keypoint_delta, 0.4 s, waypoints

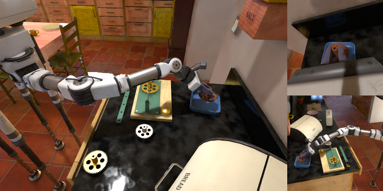R 304 454 565, 83 56 -5, -6 0 -100, 18. Base. Camera 546, 0 65 76, 100 0 0

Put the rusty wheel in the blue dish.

R500536501499500482501500518 B500500500
